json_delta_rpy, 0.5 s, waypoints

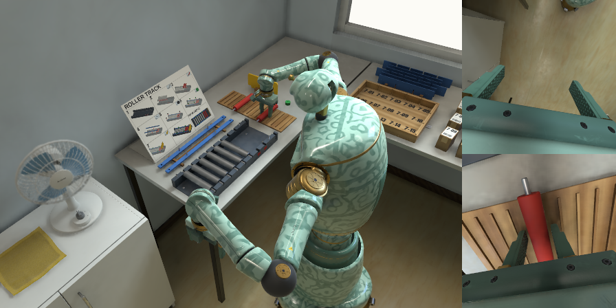R 433 -456 826, 0 -1 -100, 94 -33 0, 40. L 362 443 968, 1 -1 -100, -97 25 -1, 110. Base. Camera 5 1026 1998, 29 -67 -69, -93 -35 -5

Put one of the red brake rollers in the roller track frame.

{"right": {"position": {"x": -0.7, "y": -0.5, "z": 7.7}, "grip": 0.00}, "base": {"forward": 0.2, "left": 0.1, "turn_left": 0.0}}
